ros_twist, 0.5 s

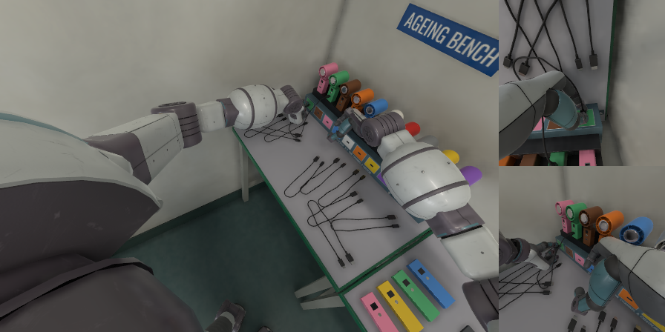R 792 89 116, 0 50 -86, 100 1 0, 32, tips 24 22 137, 24 94 138, 9 54 93. L 948 263 50, 98 -10 -19, 21 14 97, 0, tips 22 -47 153, 28 -68 155, 9 -56 79. Base. Camera 106 39 743, 48 31 -82, 54 -84 0

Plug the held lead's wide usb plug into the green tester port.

right_twist: {linear: {x: 0.000, y: 0.000, z: 0.000}, angular: {x: 0.00, y: 0.00, z: 0.00}}
right_gripper: {position: 0.032}
right_thumb: {thumb_x: 0.000, thumb_y: 0.000, thumb_z: 0.000}
right_index: {index_x: 0.000, index_y: 0.000, index_z: 0.000}
right_middle: {middle_x: 0.000, middle_y: 0.000, middle_z: 0.000}
left_twist: {linear: {x: 0.004, y: -0.002, z: 0.001}, angular: {x: -0.06, y: 0.04, z: 0.01}}
left_gripper: {position: 0.000}
left_thumb: {thumb_x: 0.000, thumb_y: 0.000, thumb_z: 0.000}
left_index: {index_x: 0.001, index_y: 0.002, index_z: -0.002}
left_middle: {middle_x: 0.000, middle_y: 0.000, middle_z: 0.000}
cmd_vel: {linear: {x: 0.000, y: 0.000}, angular: {z: 0.000}}
